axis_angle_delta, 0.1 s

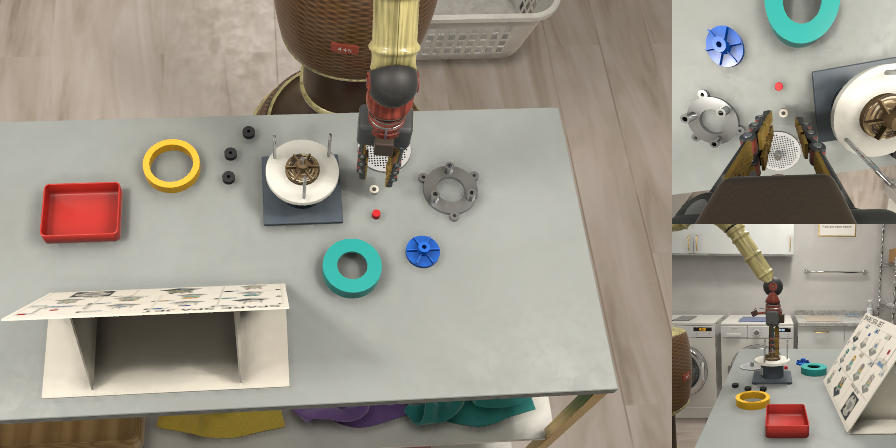R 552 105 76, 0 0 -100, 9 -100 0, 36. Base. Camera 1419 79 1522, -46 -2 -89, -14 99 5

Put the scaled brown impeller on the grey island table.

position: 0.1 -0.3 5.2; rotation: 0.00 1.00 -0.08 0.3
